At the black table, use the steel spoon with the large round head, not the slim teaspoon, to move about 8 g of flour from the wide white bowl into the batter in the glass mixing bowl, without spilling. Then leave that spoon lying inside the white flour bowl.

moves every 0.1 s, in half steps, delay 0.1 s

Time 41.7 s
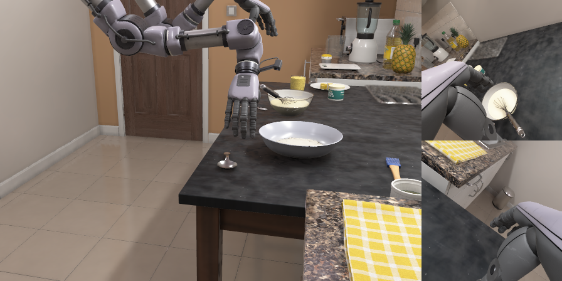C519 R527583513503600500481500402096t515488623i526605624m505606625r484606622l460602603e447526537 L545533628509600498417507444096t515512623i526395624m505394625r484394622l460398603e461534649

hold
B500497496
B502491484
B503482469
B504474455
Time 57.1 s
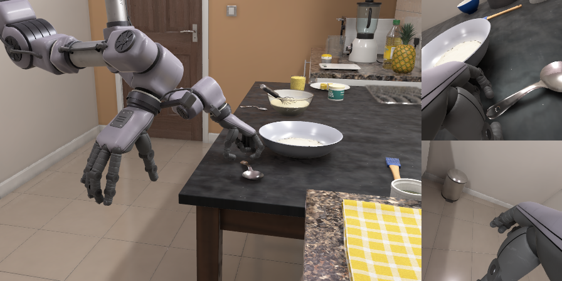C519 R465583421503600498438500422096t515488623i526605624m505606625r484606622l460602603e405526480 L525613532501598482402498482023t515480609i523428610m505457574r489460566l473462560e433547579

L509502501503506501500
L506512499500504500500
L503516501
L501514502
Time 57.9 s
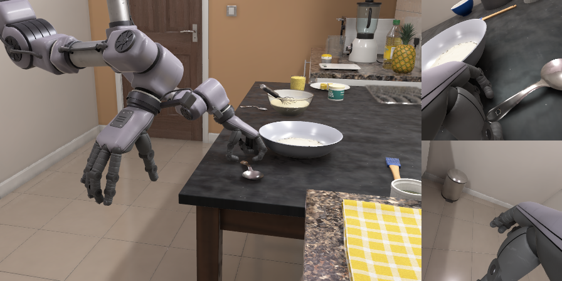C519 R465583421503600498438500422096t515488623i526605624m505606625r484606622l460602603e405526480 L527615532500598483401497487023t515480609i523428610m505457574r489460566l473462560e435546579

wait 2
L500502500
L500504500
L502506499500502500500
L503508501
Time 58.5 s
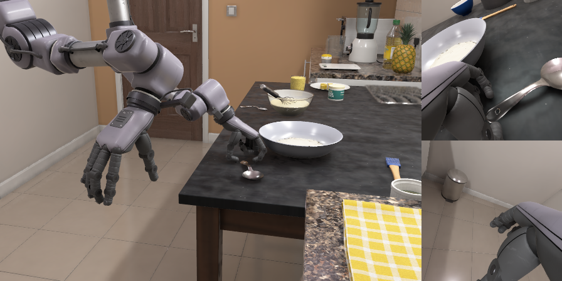C519 R465583421503600498438500422096t515488623i526605624m505606625r484606622l460602603e405526480 L527616532500598482401497487023t515480609i523428610m505457574r489460566l473462560e435546579

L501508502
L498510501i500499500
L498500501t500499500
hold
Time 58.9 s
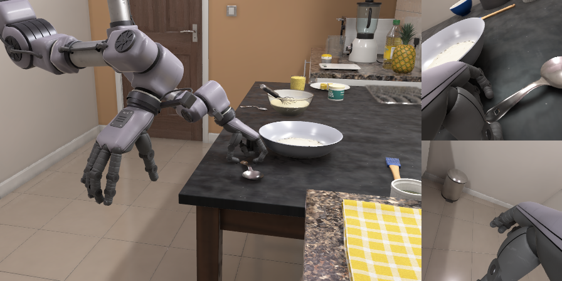C519 R465583421503600498438500422096t515488623i526605624m505606625r484606622l460602603e405526480 L527617532500598482401498488023t515481608i523429609m505457574r489460566l473462560e436546579

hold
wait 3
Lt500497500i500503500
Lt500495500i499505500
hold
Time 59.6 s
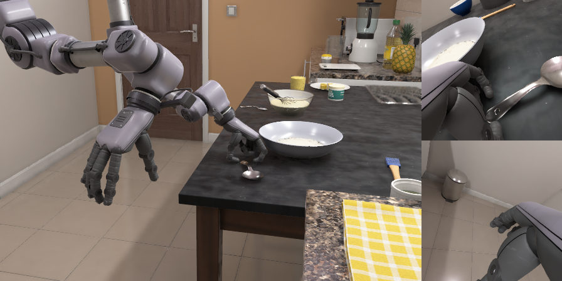C519 R465583421503600498438500422096t515488623i526605624m505606625r484606622l460602603e405526480 L527616532500598483401498488022t515479609i523428610m505457574r489460566l473462560e436546579

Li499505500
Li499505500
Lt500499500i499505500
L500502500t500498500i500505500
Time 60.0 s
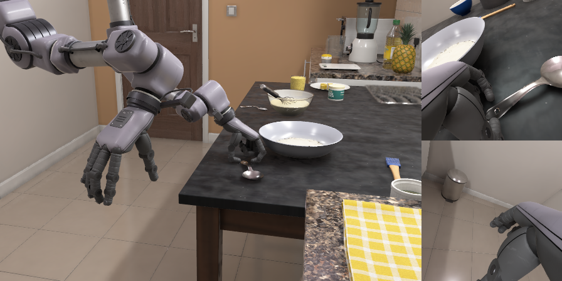C519 R465583421503600498438500422096t515488623i526605624m505606625r484606622l460602603e405526480 L527616532500598483401498488014t515475609i523434610m505457574r489460566l473462560e436546579

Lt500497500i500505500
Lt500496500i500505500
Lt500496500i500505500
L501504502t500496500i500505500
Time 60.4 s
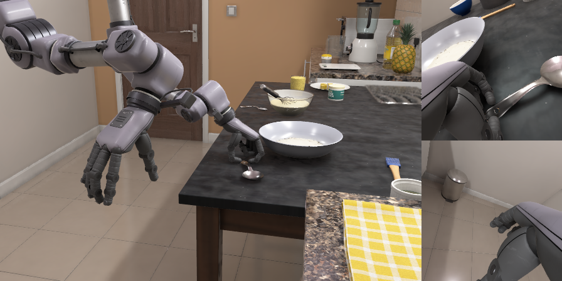C519 R465583421503600498438500422096t515488623i526605624m505606625r484606622l460602603e405526480 L527617532500598482401497488009t516472608i522441610m505457574r489460566l473462560e436546579

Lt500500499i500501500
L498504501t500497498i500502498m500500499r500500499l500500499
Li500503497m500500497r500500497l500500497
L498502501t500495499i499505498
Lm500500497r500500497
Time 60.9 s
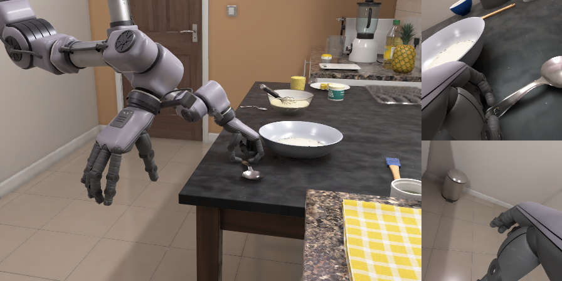C519 R465583421503600498438500422096t515488623i526605624m505606625r484606622l460602603e405526480 L527617532500598482401498488007t516471608i522442609m505457573r489460565l473462559e436546579

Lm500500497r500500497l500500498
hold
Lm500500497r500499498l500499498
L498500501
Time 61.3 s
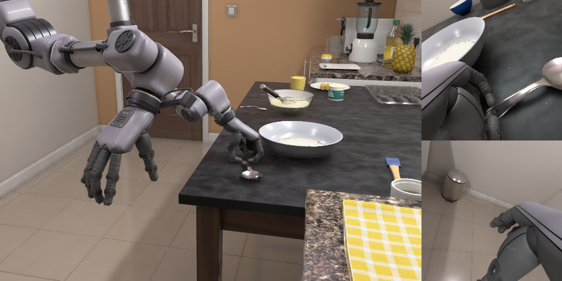C519 R465583421503600498438500422096t515488623i526605624m505606625r484606622l460602603e405526480 L527616532500598482401498488007t515472608i522443609m505456569r489460561l473462556e436546579

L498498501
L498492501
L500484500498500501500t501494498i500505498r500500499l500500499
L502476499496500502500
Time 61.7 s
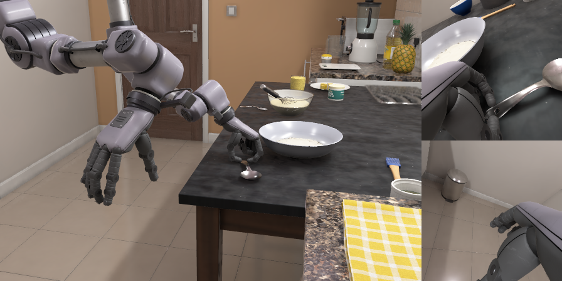C519 R465583421503600498438500422096t515488623i526605624m505606625r484606622l460602603e405526480 L527616533500598483401497488007t515472609i522443610m505456567r488459560l473462555e435546580

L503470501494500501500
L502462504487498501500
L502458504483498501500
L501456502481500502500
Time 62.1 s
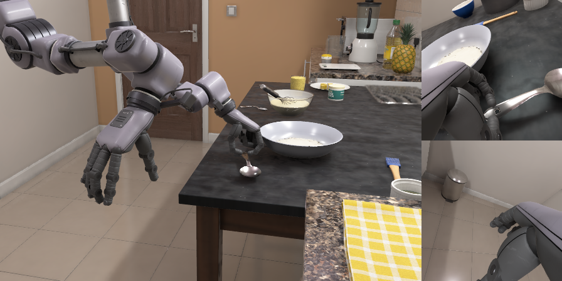C519 R465583421503600498438500422096t515488623i526605624m505606625r484606622l460602603e405526480 L527609533499597477401496487006t514471609i522444610m505456567r488459560l473462554e434547582

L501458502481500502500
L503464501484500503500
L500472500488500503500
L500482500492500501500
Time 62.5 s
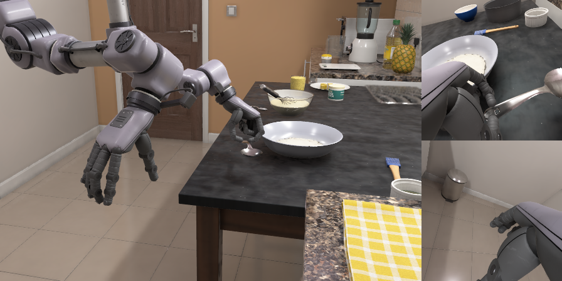C519 R465583421503600498438500422096t515488623i526605624m505606625r484606622l460602603e405526480 L527600532498593464401493488006t514471609i522444610m505456567r488459560l473462554e433547588

hold
hold
hold
L506492508503498501500
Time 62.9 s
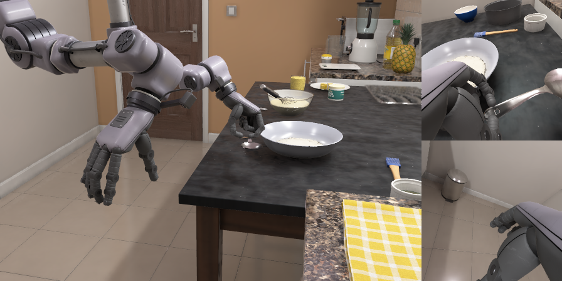C519 R465583421503600498438500422096t515488623i526605624m505606625r484606622l460602603e405526480 L527598532497592461401492488006t514471609i522444610m505456567r488459560l473462554e433547590

L510484518508494503500
L514476529515492504500
L518470536519490505500
L523466544523488508500
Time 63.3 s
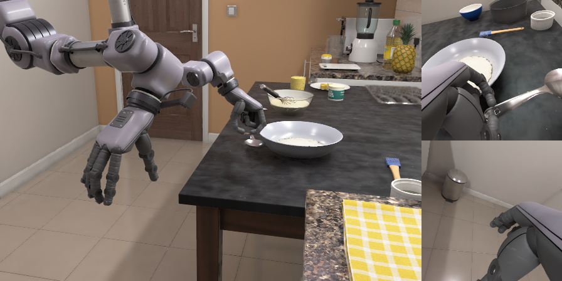C519 R465583421503600498438500422096t515488623i526605624m505606625r484606622l460602603e405526480 L529595536497594466402491484006t514471609i522444610m505456567r488459560l473462554e435547591

L528462549525486509500
L532458549530484509500
L531460548531484511500
L531464548531484511500
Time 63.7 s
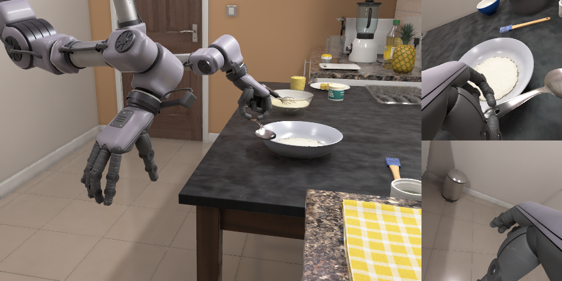C519 R465583421503600498438500422096t515488623i526605624m505606625r484606622l460602603e405526480 L535587547494599484405490472006t514471609i522444610m505456567r488459560l473462554e444545590

L534466549533484510500
L534472544531486511500
L535474541531484511500
L537478541533484510500
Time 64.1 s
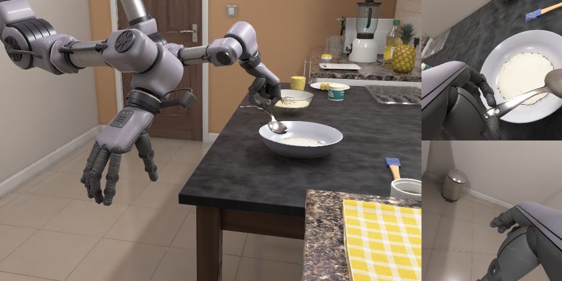C519 R465583421503600498438500422096t515488623i526605624m505606625r484606622l460602603e405526480 L542579558487599506410490458006t514471609i522444610m505456567r488459560l473462554e455542586

L539480540533484510500
L537486536530486509500
L536490533527486508500
L532492528525488507500
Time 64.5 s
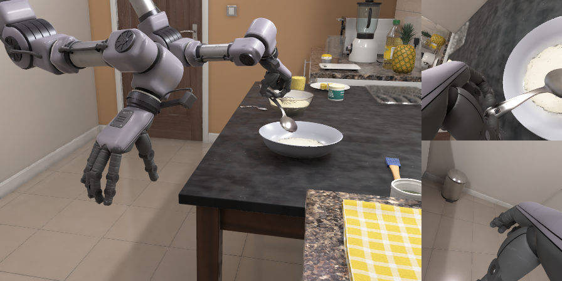C519 R465583421503600498438500422096t515488623i526605624m505606625r484606622l460602603e405526480 L550575568477594526416495446006t514471609i522444610m505456567r488459560l473462554e467537579

L528494525522490506500
L521496519517492504500
L514498512510494502500
L509500505505498502500
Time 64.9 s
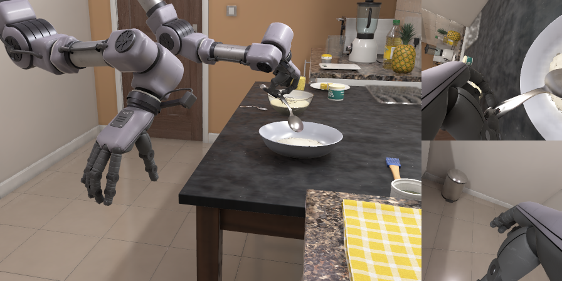C519 R465583421503600498438500422096t515488623i526605624m505606625r484606622l460602603e405526480 L555574574470587539421500439006t514471609i522444610m505456567r488459560l473462554e475531573

L503500501
hold
hold
L502506499
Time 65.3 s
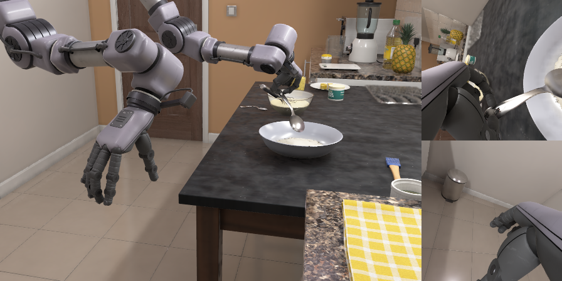C519 R465583421503600498438500422096t515488623i526605624m505606625r484606622l460602603e405526480 L556573575469586541422501438006t514471609i522444610m505456567r488459560l473462554e477529572

L501514497503500501500
L500524496505500502500
L500530496505500502500
L500534496505500502500
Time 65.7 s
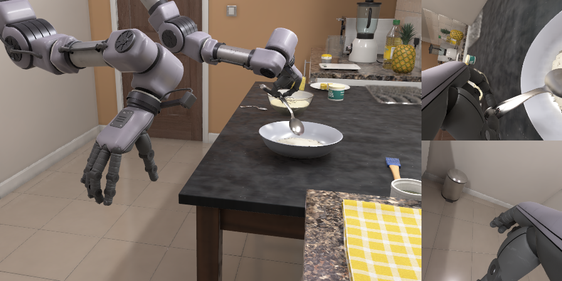C519 R465583421503600498438500422096t515488623i526605624m505606625r484606622l460602603e405526480 L556576574468585542422502438006t514471609i522444610m505456567r488459560l473462554e477528571

L501534493503502501500
L502532490
L505528491497500499500
L507524491494500496500
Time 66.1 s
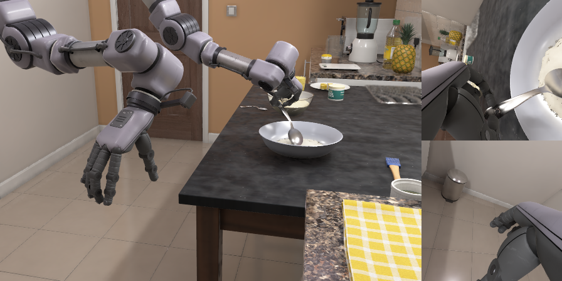C519 R465583421503600498438500422096t515488623i526605624m505606625r484606622l460602603e405526480 L557584573467583545421502439006t514471609i522444610m505456567r488459560l473462554e479526567

L509520490491500493500
L507518491487500490500
L509518490486500488500
L506518489484500487500
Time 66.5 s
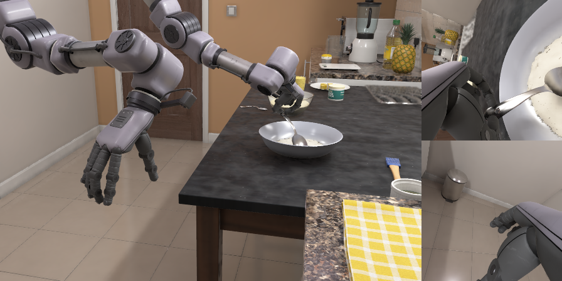C519 R465583421503600498438500422096t515488623i526605624m505606625r484606622l460602603e405526480 L558589571471587539421502438006t514471609i522444610m505456567r488459560l473462554e479526566

L508518488482500488500
L507518491482500488500
L507518491481500486500
L507520491478500485500
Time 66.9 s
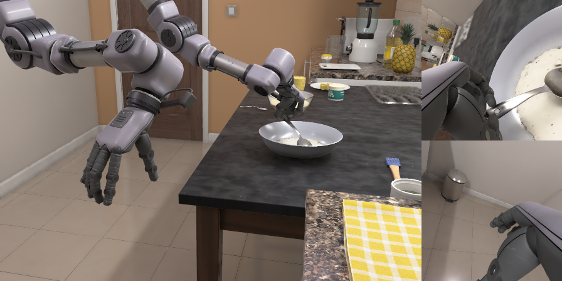C519 R465583421503600498438500422096t515488623i526605624m505606625r484606622l460602603e405526480 L560593568479594527422501438006t514471609i522444610m505456567r488459560l473462554e476529569

L506522493476500484500
L506520493475500482500
L504520494475500482500
L504520494475500482500
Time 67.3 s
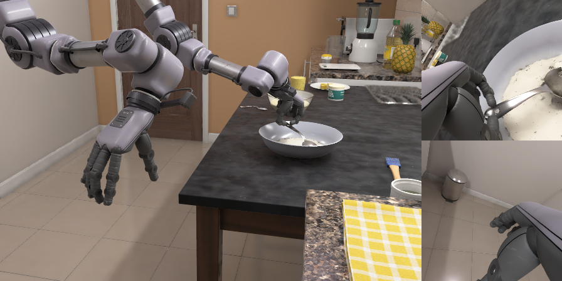C519 R465583421503600498438500422096t515488623i526605624m505606625r484606622l460602603e405526480 L562598565491599511422499438006t514471609i522444610m505456567r488459560l473462554e472533575

L504518494475500482500
L504516494475500482500
L506514493475500482500
L506512493476500484500
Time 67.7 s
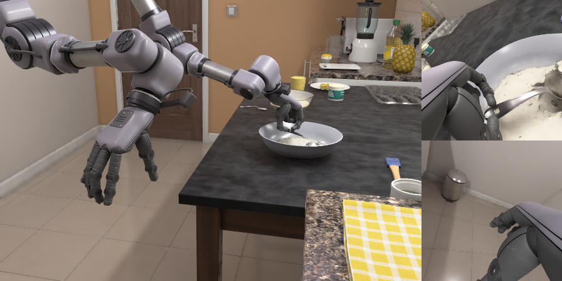C519 R465583421503600498438500422096t515488623i526605624m505606625r484606622l460602603e405526480 L563602563504600492421498438006t514471609i522444610m505456567r488459560l473462554e467537582

L506508493478500483500
L503500497481500486500
L501494497484500489500
L502484499491500493500
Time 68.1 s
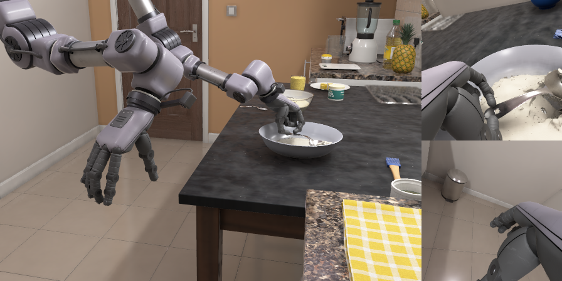C519 R465583421503600498438500422096t515488623i526605624m505606625r484606622l460602603e405526480 L565603561515596476421497439006t514471609i522444610m505456567r488459560l473462554e463539587

L498474501494500496500
L497468503
L496470506
L498474505
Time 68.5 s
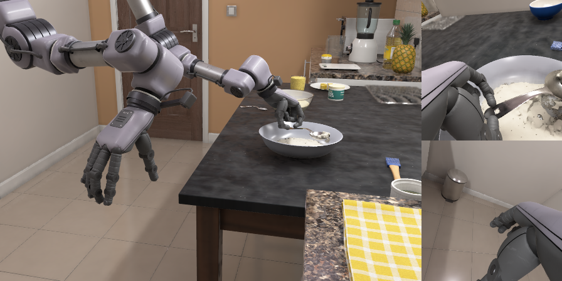C519 R465583421503600498438500422096t515488623i526605624m505606625r484606622l460602603e405526480 L565598561518594471421496439006t514471609i522444610m505456567r488459560l473462554e461540592

L499482503
hold
hold
hold
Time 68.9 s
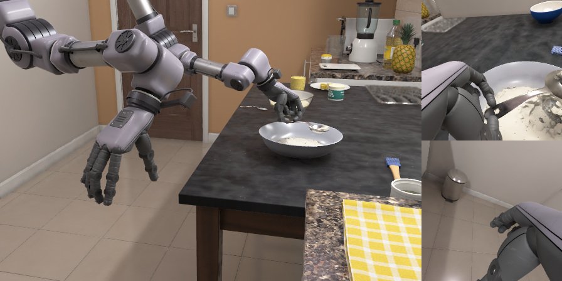C519 R465583421503600498438500422096t515488623i526605624m505606625r484606622l460602603e405526480 L564594562518594471421496439006t514471609i522444610m505456567r488459560l473462554e461540594

hold
hold
hold
L498496505503500503500
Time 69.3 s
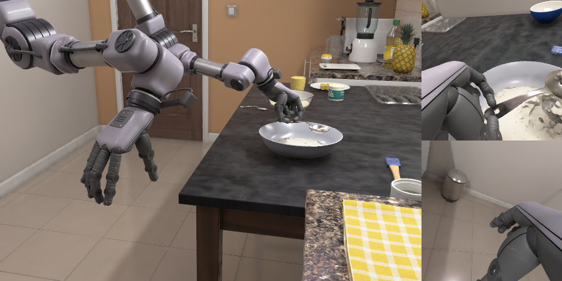C519 R465583421503600498438500422096t515488623i526605624m505606625r484606622l460602603e405526480 L564594562518594471421496439006t514471609i522444610m505456567r488459560l473462554e461540594

L494490511509500507500
L489486516517500510500
L486484519523500514500
L485480520525500518500
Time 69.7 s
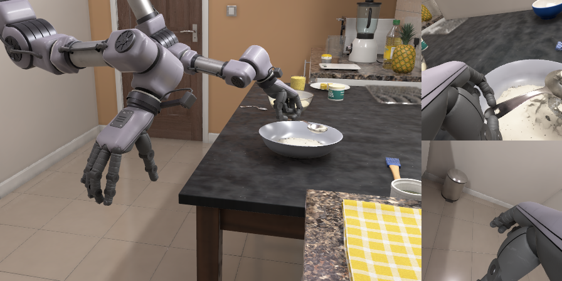C519 R465583421503600498438500422096t515488623i526605624m505606625r484606622l460602603e405526480 L563593564514597478421497439006t514471609i522444610m505456567r488459560l473462554e461540593

L483480522528498519500
L485480522529498518500
L486480519530500520500
L488482518528500520500
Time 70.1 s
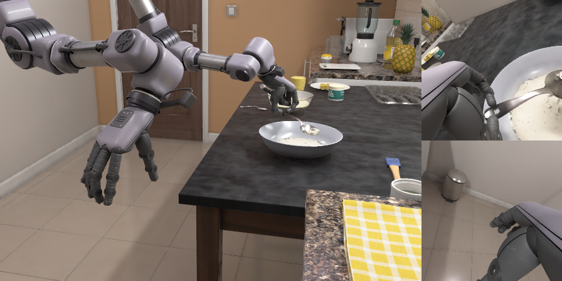C519 R465583421503600498438500422096t515488623i526605624m505606625r484606622l460602603e405526480 L559588570501600498422500438006t514471609i522444610m505456567r488459560l473462554e464539590

L490484517528500520500
L491486515528500520500
L491488510528500519500
L495490509529500518500
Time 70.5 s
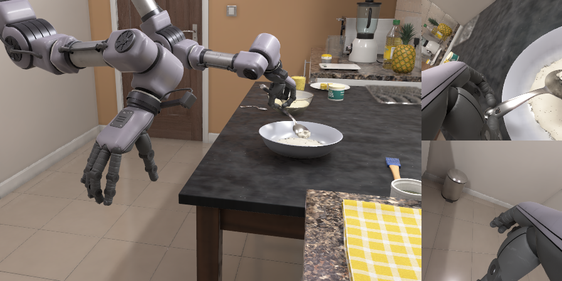C519 R465583421503600498438500422096t515488623i526605624m505606625r484606622l460602603e405526480 L556585574486597520422501438006t514471609i522444610m505456567r488459560l473462554e468536583

L498496505528500519500
L500500500525500518500
L502506495521500513500
L504512494515500509500
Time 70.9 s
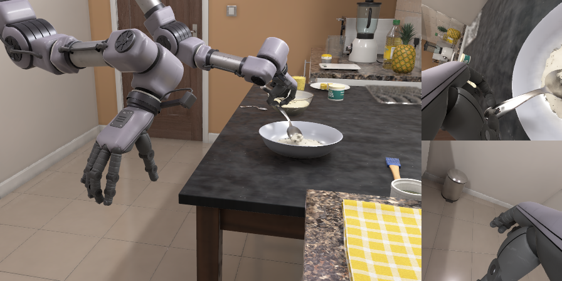C519 R465583421503600498438500422096t515488623i526605624m505606625r484606622l460602603e405526480 L555583576473588539421503438006t514471609i522444610m505456567r488459560l473462554e473532575

L505516491
L507518491497500499500
L506518489493500494500
L508516488491500493500
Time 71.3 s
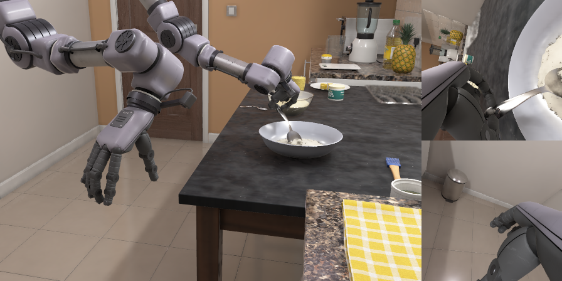C519 R465583421503600498438500422096t515488623i526605624m505606625r484606622l460602603e405526480 L556586575470585544421504438006t514471609i522444610m505456567r488459560l473462554e477528569

L510514487488500492500
L513512486488500492500
L511512484488500492500
L511512484487500490500
